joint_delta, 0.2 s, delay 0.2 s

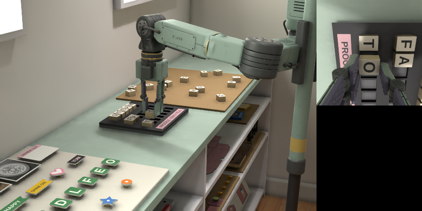R joints -119 95 82 108 83 96 66, 425 431 62, 0 0 -100, 82 58 0, 29. Torso joints 555. Base. Camera -855 1239 547, 80 -52 -30, -54 -84 0

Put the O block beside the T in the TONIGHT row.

R499488516504516488500471 B500500500
